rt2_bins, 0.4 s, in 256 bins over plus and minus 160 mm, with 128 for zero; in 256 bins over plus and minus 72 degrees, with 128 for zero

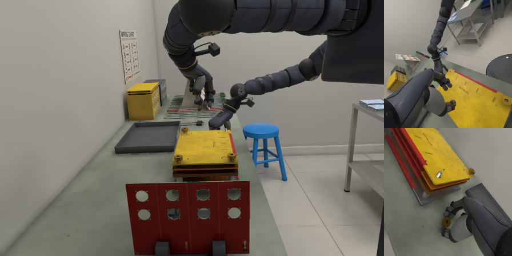R 536 2 15, -1 0 -100, 39 92 -1, 26, tips 15 27 124, 24 68 125, 6 68 125, -10 41 66, -21 40 59. L 418 250 238, 0 0 -100, -17 98 0, 32, tips 15 -23 124, 24 -70 125, 6 -70 125, -10 -40 66, -21 -40 59. Base. Camera -167 980 448, 63 -72 -29, -76 -65 -5

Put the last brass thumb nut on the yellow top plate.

0 128 128 128 128 128 128 243 128 130 128 128 125 128 128 124 128 128 128 128 128 128 128 128 128 128 128 128 128 170 128 128 128 128 128 128 128 128 128 128 128 128 128 128 128 128 128 128
